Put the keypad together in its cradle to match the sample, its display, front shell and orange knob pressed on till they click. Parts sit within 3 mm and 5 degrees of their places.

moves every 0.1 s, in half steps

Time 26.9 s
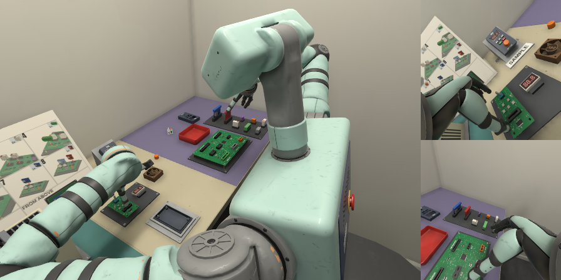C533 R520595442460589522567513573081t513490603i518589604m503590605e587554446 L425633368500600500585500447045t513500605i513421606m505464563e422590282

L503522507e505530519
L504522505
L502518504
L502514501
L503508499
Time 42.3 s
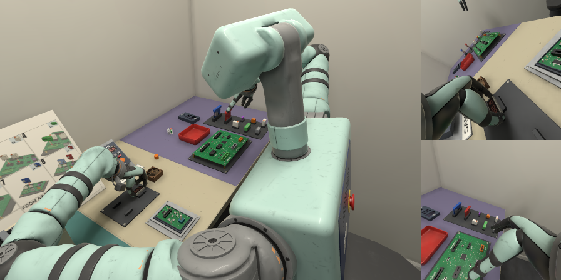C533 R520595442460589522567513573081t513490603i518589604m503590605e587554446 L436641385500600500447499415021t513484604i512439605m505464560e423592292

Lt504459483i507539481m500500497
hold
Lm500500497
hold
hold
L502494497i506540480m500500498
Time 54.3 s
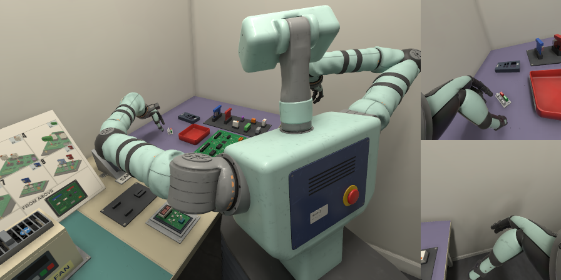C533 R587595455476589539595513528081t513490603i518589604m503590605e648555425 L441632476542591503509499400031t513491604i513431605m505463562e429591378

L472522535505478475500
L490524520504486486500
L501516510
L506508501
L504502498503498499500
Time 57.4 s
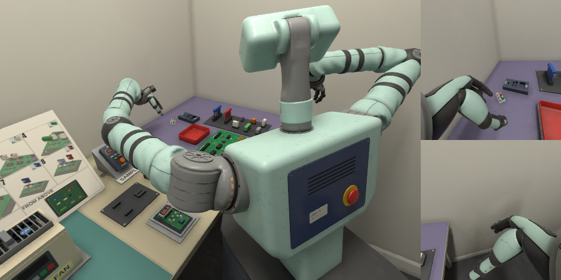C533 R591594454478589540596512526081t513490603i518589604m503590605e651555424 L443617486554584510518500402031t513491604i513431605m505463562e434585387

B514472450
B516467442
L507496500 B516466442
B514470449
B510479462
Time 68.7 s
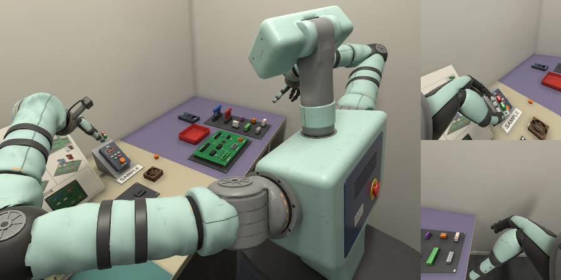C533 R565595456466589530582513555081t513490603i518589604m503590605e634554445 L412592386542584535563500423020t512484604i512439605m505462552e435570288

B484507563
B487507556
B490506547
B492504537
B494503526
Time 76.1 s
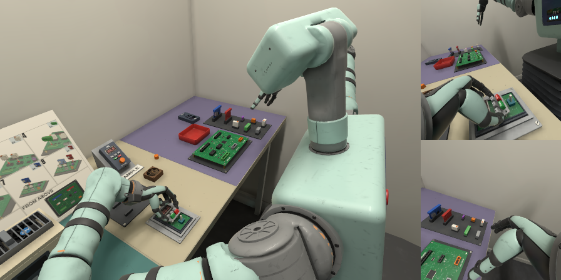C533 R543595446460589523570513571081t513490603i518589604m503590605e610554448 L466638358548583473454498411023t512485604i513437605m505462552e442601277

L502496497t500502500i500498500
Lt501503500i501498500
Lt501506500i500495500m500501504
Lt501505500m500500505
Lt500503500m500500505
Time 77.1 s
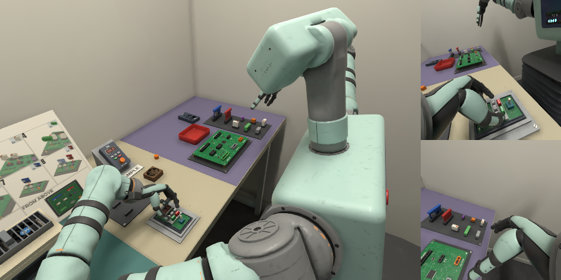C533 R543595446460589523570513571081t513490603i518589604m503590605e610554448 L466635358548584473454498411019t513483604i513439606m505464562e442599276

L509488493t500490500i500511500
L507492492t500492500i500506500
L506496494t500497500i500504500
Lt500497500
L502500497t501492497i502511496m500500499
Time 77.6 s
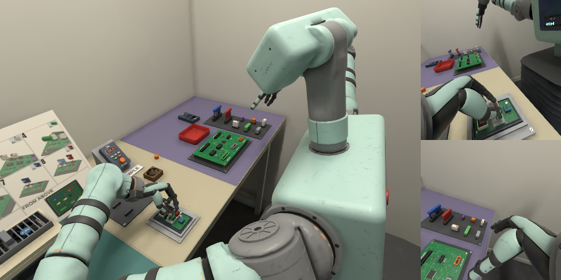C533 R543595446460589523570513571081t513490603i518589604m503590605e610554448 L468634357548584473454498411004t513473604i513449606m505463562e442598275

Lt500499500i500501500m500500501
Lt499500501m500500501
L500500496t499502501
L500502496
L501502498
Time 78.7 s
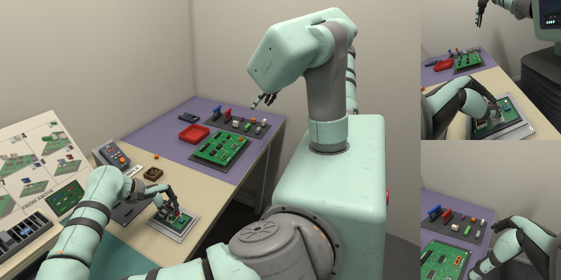C533 R543595446460589523570513571081t513490603i518589604m503590605e610554448 L468635357548584473454498411001t513471604i513451606m505463563e442599275

hold
hold
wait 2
L502494497t500506500i499493499
L502484497t500514500i499486498
L500468496t500517500i499483499
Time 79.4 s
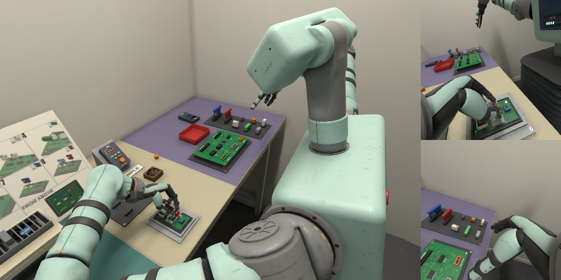C533 R543595446460589523570513571081t513490603i518589604m503590605e610554448 L468634357548583473454498411009t513476604i513445605m505463563e442598275

L497454493500496500500t500515500i500485500m500500499
L487448483500486500500i500491501
L470446468500474500500i500496501
L453446451500460500500
L439448438502448501500
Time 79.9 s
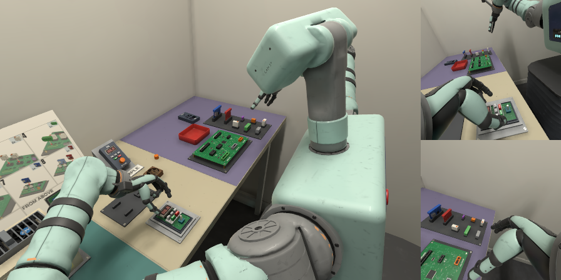C533 R543595446460589523569513571081t513490603i518589604m503590605e610554448 L461620351552584483472498404031t513491604i513430605m505463562e444589263

L435448433502444501500
L436448431500442500500
L435448433500442500500
L435450433502442501500
L436450431502442501500
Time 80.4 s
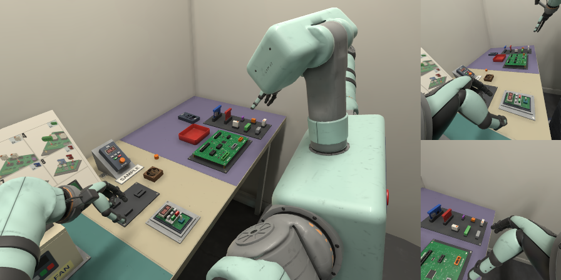C533 R543595446460589523570513571081t513490603i518589604m503590605e610554449 L443606335552584514528499404032t513491604i513430605m505463562e460570239

L437450430500444500500
L440450433499446502500
L445454439501448503500
L461468453501462503500
L477482468500478500500
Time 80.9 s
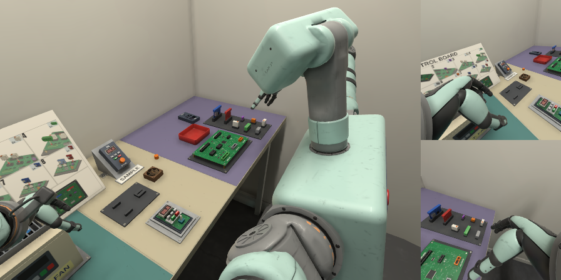C533 R543595446460589523570513571081t513490603i518589604m503590605e610554449 L427593320538585537570500428032t513491604i513430605m505463562e477554231

L490490482500490500500
hold
hold
L503500495500500500500
hold
R504496498501502503500
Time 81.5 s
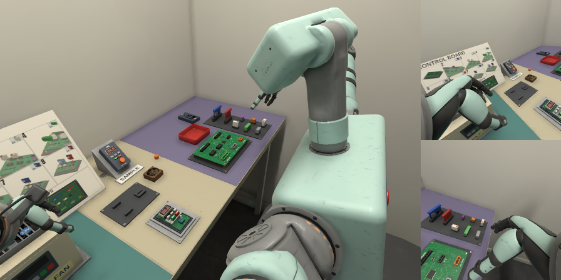C533 R543595446460589523570513571081t513490603i518589604m503590605e610554449 L425592318536585539573500432032t513491604i513430605m505463562e478552231

R501494503499510509500
R498490511499520518500
R496488519500530528500
R493486526500540535500
R492486533498550543500
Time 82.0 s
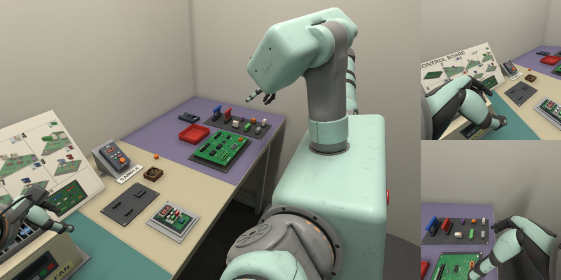C533 R541593452448578535581532549081t513490603i518589604m503590605e611557450 L425592318536585539573500432032t513491604i513430605m505463562e478552231

R492484540497560552500
R496484546496568558500
R497488552493576561500e502540515
R498492555491586565500e497542517
R498498555488594570500e493540515
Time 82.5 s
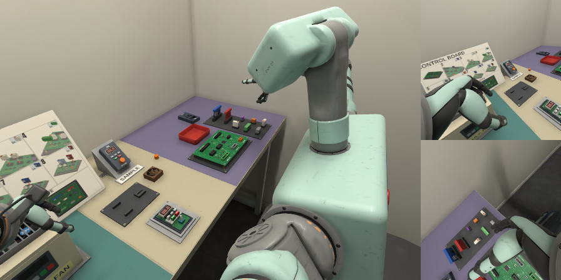C533 R538590469450549571560579488081t513490603i518589604m503590605e612566453 L425592318536585539573500432032t513491604i513430605m505463562e478552231

R497506556486600573500e488546516
R495510555485604572500e484548519
R490520552480608572500e474548520
R482526545477612573500e469552521
R472534539476612572500e462554521 Le486512503
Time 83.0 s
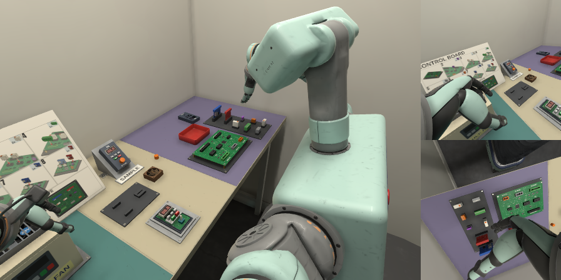C533 R536596485507549587463582457081t513490603i518589604m503590605e608577457 L425592318536585539573500432032t513491604i513430605m505463562e478552231

R461538535473612568500e455552520
R449540527473612565500e446550519
R437540523473610565500e439548517
R426536519474608563500
R419532514474604559500 L503500495
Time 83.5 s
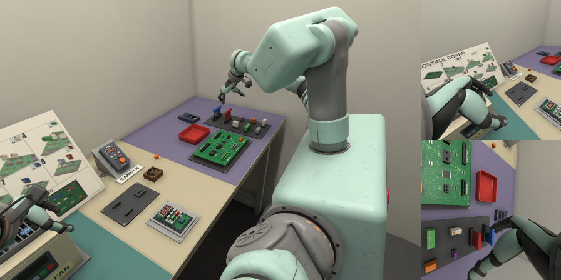C533 R520608491538584538408533520081t513490603i518589604m503590605e595587461 L425592318536585539573500432032t513491604i513430605m505463562e478552231

R411528512476598556500
R408524510479592555500e430524504
R409516508482588552500e433514502
R412508508485582552500e433510499
R414502507489574549500e435508496
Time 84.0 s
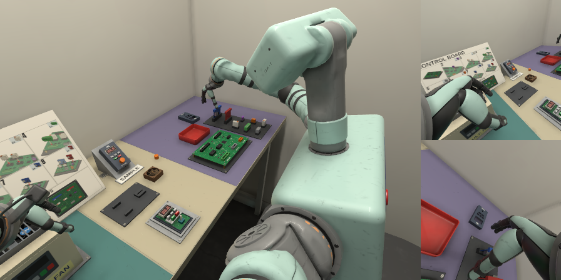C533 R494614494506600499447504584081t513490603i518589604m503590605e577590462 L425592318536585539573500432032t513491604i513430605m505463562e478552231

R419496507491566546500e437504492
R427492505493560543500e440500492 Le480520502
R435488503495552539500e447498491
R442486503497544536500e452498490
R452484502498538534500e457498490
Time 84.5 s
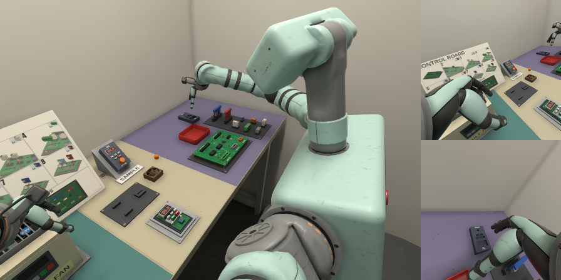C533 R473612497468595499495499600081t513490603i518589604m503590605e563589461 L425592318536585539573500432032t513491604i513430605m505463562e478553231

R462484501500530528500e466498491
R472486500501522522500e470498491
R480486498500516516500e476500493
R490490497499510509500e481502493
R496496495500504504500e486504496
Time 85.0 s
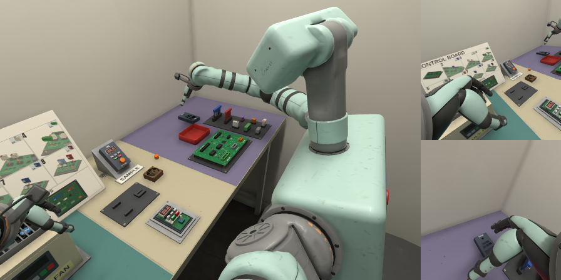C533 R467610498454589505512500599081t513490603i518589604m503590605e557587459 L425592318536585539573500432032t513491604i513430605m505463562e478553231

hold
R502496497
hold
hold
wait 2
R502496492
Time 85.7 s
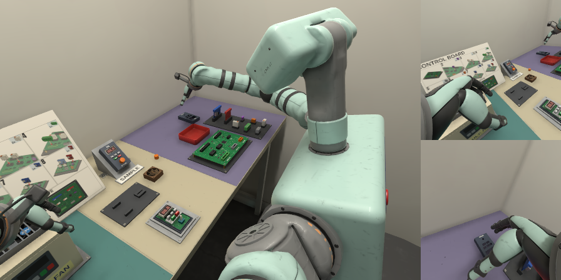C533 R467610498453588505512500599081t513490603i518589604m503590605e557587459 L425592318536585539573500432032t513491604i513430605m505463562e478553231

R503494490
hold
hold
hold
R506506501500506500500t500504501i500496501m500496500
R509518508500514500500m500495500
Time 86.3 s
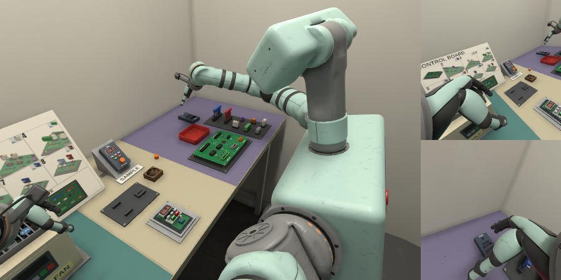C533 R467610498454588506514500599081t513491604i518588605m503589605e558587459 L425592318536585539573500432032t513491604i513430605m505463562e478553231

R513534517502524501500t500504501i500496501m500495500
R515546525502534501500t500507501i500497501m500499500
R519552530501538498500t500515502i500491502m500497501
R520554528501538498500t500499500i500499500m500499500
R519554527500538500500t500495499i500502499
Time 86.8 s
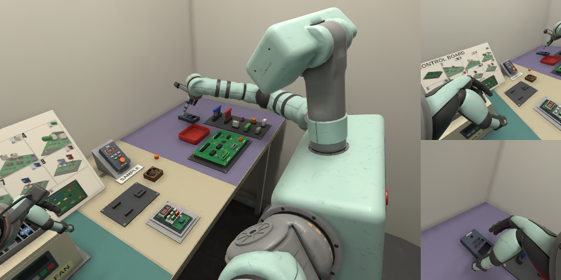C533 R471623506458588520543500590067t513502606i518579607m503583606e553593457 L425592318536585539573500432032t513491604i513430605m505463562e478553231

R517550526500534500500
R509544520502524501500
R502536513503514499500
R499524506501506498500
R500512500500502500500
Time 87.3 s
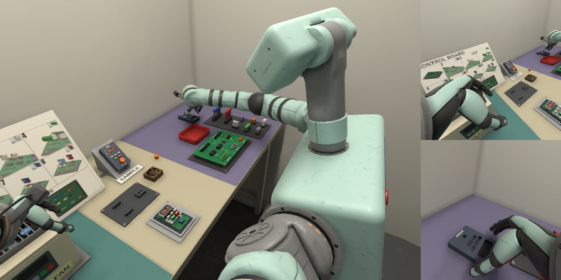C533 R473636513463589528560500580076t513495604i518583605m503584605e546597453 L425592318536585539573500432032t513491604i513430605m505463562e478553231

R502502497
hold
hold
hold
hold
R500500500
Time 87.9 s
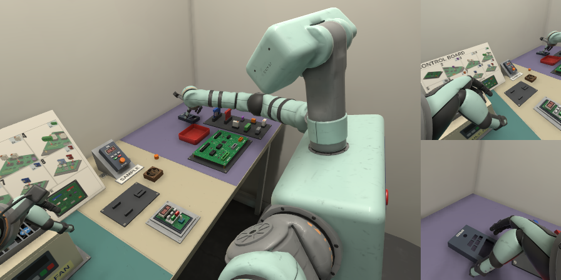C533 R473637513463588528560500580076t513495604i518583605m503584605e545598453 L425592318536585539573500432032t513491604i513430605m505463562e478553231

R500504504
R497508510
R493510512
R490512508
R495512504
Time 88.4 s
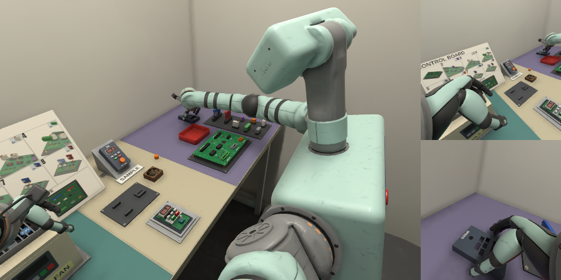C533 R470640517463588528560500580076t513495604i518583605m503584605e539598450 L425592318536585539573500432032t513491604i513430605m505463562e478553231

R500508500
R502504497
hold
R505496491
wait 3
Rt500505500i500495500m500495500
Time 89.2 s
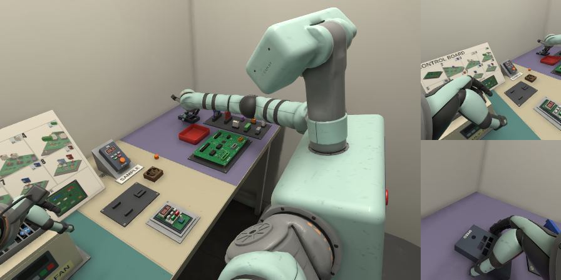C533 R469642518463588528560500580076t513495604i518583605m503584605e537598448 L425592318536585539573500432032t513491604i513430605m505463562e478553231

hold
Rt500505500i500496500m500495500
Rt500505500i500496500m500495500
Rt500505500i500496500m500495500
Rt500505500i500496500m500495500
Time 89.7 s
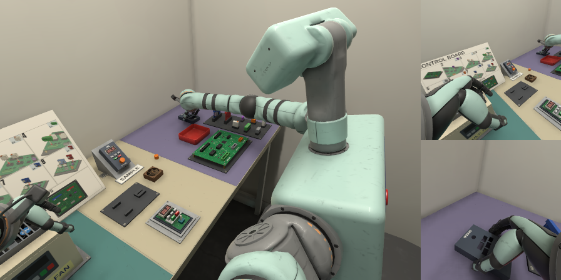C533 R469642518463588528560500580060t513503605i518576605m504576605e537598448 L425592318536585539573500432032t513491604i513430605m505463562e478553231

Rt500505500i500496500m500495500
Rt499500500i500496500m500498500
Rt500501500i500501500m500499500
Rt501517499i500491500m500495499
Rt502533495i500481498m500490498
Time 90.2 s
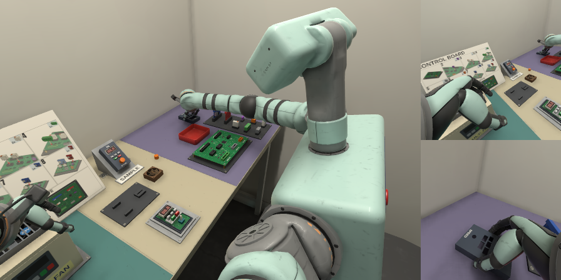C533 R469642518463588528560500580054t513506605i518573606m504573605e537598448 L425592318536585539573500432032t513491604i513430605m505463562e478553231

Rt503542489i499473495m500485497
hold
Rt503541488i499472495m500484497
hold
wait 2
R507494492
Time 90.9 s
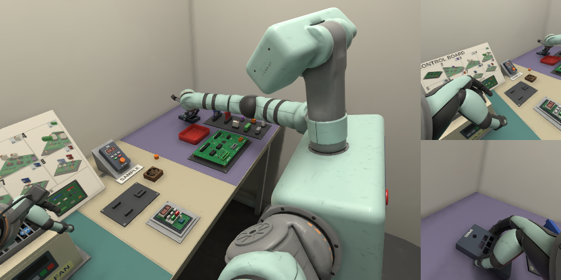C533 R469642518463588528560500580052t513508605i517572605m503573605e537598448 L425592318536585539573500432032t513491604i513430605m505463562e478553231

R507488492
R507480492
R506472490
R504464481500494500500
R502460469500484500500
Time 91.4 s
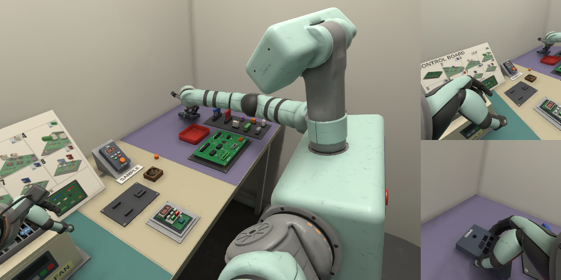C533 R469637517462588528559500581052t513508605i517572605m503573605e540596450 L425592318536585539573500432032t513491604i513430605m505463562e478553231

R504462446501470503500e556496531
R504468423501456503500e572496536
R503472409499448502500
R503472402499444502500
R502472399500442500500
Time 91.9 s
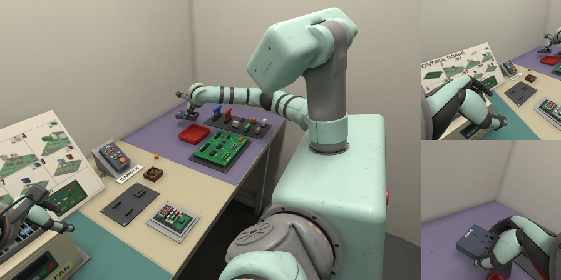C533 R469628496452587511522499598052t513508605i517572605m503573605e560595459 L425592318536585539573500432032t513491604i513430605m505463562e478553231

R501474401498440499500
R500472402497440501500
R499472401499442502500
R499472401499442502500
R500474400497440501500
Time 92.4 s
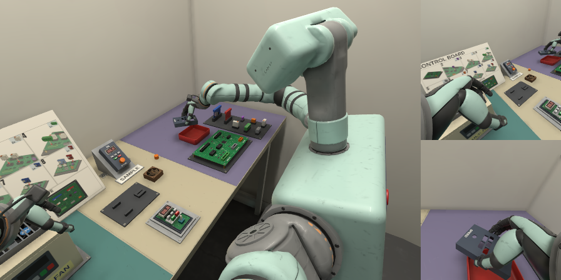C533 R469621469453587485467499594052t513508605i517572605m503573605e571592462 L425592318536585539573500432032t513491604i513430605m505463562e478553231

R500478400497440501500e511492502
R499484401497442501500
R496490402497442501500
R496494402497442501500
R495496399499442502500
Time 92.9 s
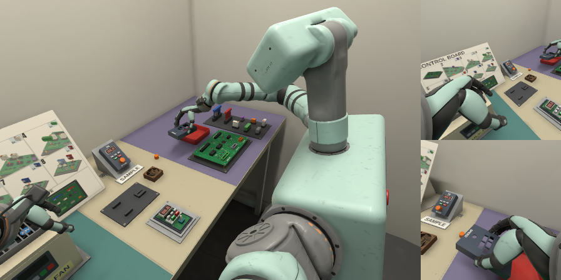C533 R468618442469587462422500563052t513508605i517572605m503573605e572591462 L425592318536585539573500432032t513491604i513430605m505463562e478553231

R495498399499440502500
R496498397498440499500
R496498397500442500500
R495504396500442500500
R493508398500442500500
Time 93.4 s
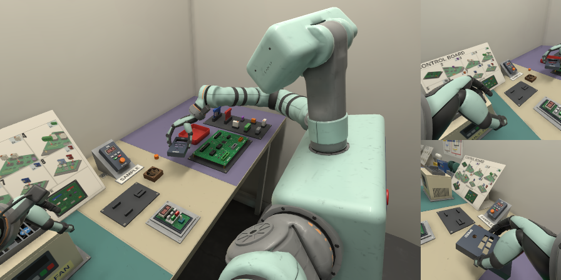C533 R468619414494587451401500513052t513508605i517572605m503573605e562596460 L425592318536585539573500432032t513491604i513430605m505463562e478553231

R495510399500442500500
R496510397500442500500
R496510397502442501500
R496510397502442501500t502540488
R497510396502444501500
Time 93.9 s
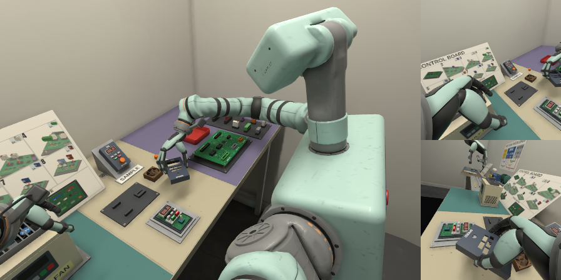C533 R467623387520588456409500458052t513508605i517572605m503573605e542601450 L425592318536585539573500432032t513491604i513430605m505463562e478553231

R499510397502444501500
R497510400502446501500
R498512403501448503500
R499518420499456502500
R502520443500470500500
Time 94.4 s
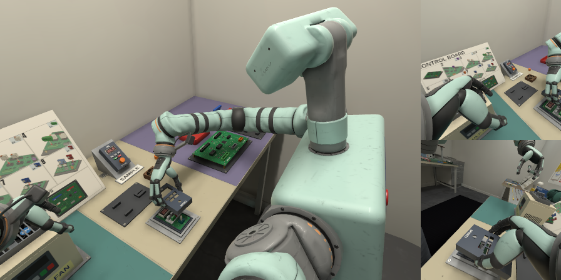C533 R467627362538588472441500419052t512508605i517572605m503573605e522604432 L425592318536585539573500432032t513491604i513430605m505463562e478553231

R502522469502484501500
R500524488
R500520496
R501512498
R501506498
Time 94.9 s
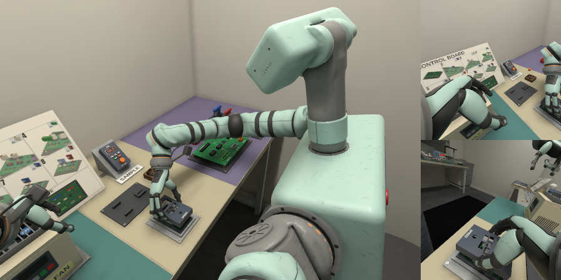C533 R467633358540589475448500415052t512508605i517572605m503573605e520607428 L425592318536585539573500432032t513491604i513430605m505463562e478553231

R501502498
R501500498
R501500498
R501500498500500500500
hold
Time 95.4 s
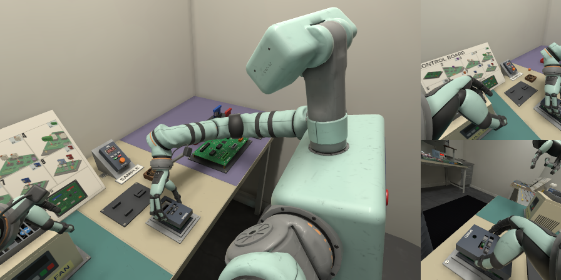C533 R467634358540588475447500415052t512508605i517572605m503573605e520607428 L425592318536585539573500432032t513491604i513430605m505463562e478553231

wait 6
R501498498
hold
hold
hold
hold
hold
R501500498
R501502498499500497500
R501502498
R502504497
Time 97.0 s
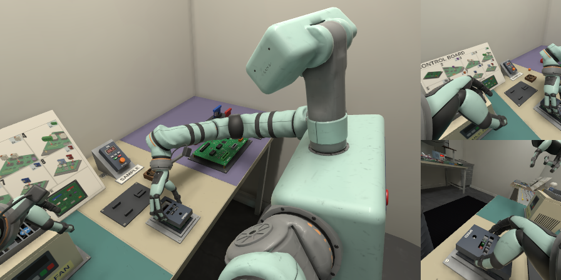C533 R467634358541588475447500415052t512508605i517572605m503573605e520608428 L425592318536585539573500432032t513491604i513430605m505463562e478553231

R502504497
R502506497
R502508497
R501508498
R501508498
